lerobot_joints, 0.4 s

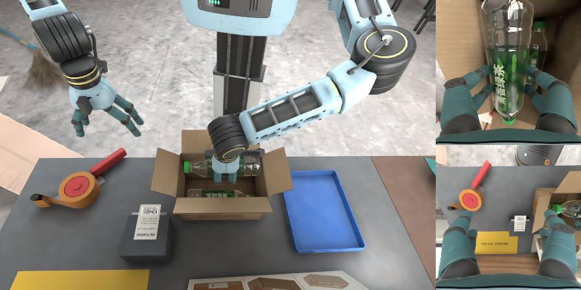R joints 99 52 -103 105 -86 82 127, 471 -216 311, 0 0 -100, -26 96 0, 112, tips 19 -66 131, 19 66 131, -19 66 131, -19 -66 131. L joints 79 22 -104 82 -80 76 72, 423 57 175, -31 -8 -95, 91 25 -32, 53, tips 19 34 131, 19 -35 131, -19 -34 131, -19 34 131. Torso joints 841. Base. Camera 781 127 739, -59 -15 -79, -25 97 1
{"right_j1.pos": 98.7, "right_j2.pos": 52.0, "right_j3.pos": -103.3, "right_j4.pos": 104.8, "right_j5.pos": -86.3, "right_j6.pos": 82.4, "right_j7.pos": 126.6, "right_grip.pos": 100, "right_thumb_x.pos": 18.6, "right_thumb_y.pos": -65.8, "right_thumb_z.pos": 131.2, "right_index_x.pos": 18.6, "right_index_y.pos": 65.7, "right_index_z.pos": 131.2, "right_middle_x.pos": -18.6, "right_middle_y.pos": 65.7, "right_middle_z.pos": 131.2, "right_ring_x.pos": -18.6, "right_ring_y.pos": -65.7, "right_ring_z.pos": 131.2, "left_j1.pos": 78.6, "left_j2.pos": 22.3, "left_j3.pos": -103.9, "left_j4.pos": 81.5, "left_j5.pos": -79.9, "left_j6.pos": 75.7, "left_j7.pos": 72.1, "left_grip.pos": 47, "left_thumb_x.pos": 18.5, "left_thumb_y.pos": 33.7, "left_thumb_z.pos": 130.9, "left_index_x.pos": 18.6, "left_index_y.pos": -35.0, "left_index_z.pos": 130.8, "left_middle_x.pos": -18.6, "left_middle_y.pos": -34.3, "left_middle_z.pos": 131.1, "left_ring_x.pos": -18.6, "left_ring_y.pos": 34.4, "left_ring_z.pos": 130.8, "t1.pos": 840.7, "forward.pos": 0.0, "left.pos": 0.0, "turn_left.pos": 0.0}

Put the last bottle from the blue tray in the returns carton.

{"right_j1.pos": 98.7, "right_j2.pos": 52.0, "right_j3.pos": -103.3, "right_j4.pos": 104.8, "right_j5.pos": -86.3, "right_j6.pos": 82.4, "right_j7.pos": 126.6, "right_grip.pos": 100, "right_thumb_x.pos": 18.6, "right_thumb_y.pos": -65.8, "right_thumb_z.pos": 131.2, "right_index_x.pos": 18.6, "right_index_y.pos": 65.7, "right_index_z.pos": 131.2, "right_middle_x.pos": -18.6, "right_middle_y.pos": 65.7, "right_middle_z.pos": 131.2, "right_ring_x.pos": -18.6, "right_ring_y.pos": -65.7, "right_ring_z.pos": 131.2, "left_j1.pos": 70.5, "left_j2.pos": 17.3, "left_j3.pos": -106.4, "left_j4.pos": 70.6, "left_j5.pos": -83.3, "left_j6.pos": 69.4, "left_j7.pos": 66.9, "left_grip.pos": 34, "left_thumb_x.pos": 18.5, "left_thumb_y.pos": 29.2, "left_thumb_z.pos": 130.0, "left_index_x.pos": 18.6, "left_index_y.pos": -27.9, "left_index_z.pos": 130.0, "left_middle_x.pos": -18.6, "left_middle_y.pos": -27.2, "left_middle_z.pos": 130.3, "left_ring_x.pos": -18.6, "left_ring_y.pos": 27.1, "left_ring_z.pos": 130.0, "t1.pos": 840.8, "forward.pos": 0.0, "left.pos": -0.1, "turn_left.pos": 0.0}
